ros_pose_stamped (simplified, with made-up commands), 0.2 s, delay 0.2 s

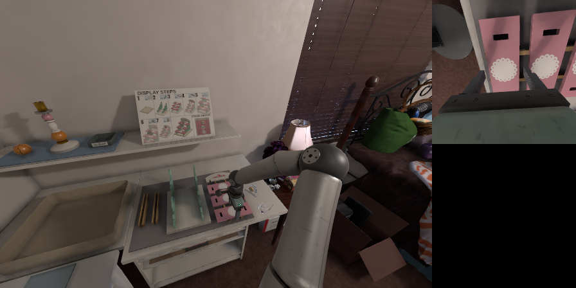R 465 -106 47, 0 0 -100, 100 -1 0, 84. Camera 19 125 743, 83 -24 -51, -28 -96 0
pose: {position: {x: 0.4646, y: -0.1056, z: 0.0473}, orientation: {x: 0.712, y: 0.702, z: 0.003, w: 0.001}}
gripper: {position: 0.0839}

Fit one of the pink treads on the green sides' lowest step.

pose: {position: {x: 0.4648, y: -0.1049, z: 0.0256}, orientation: {x: 0.711, y: 0.703, z: 0.002, w: 0.001}}
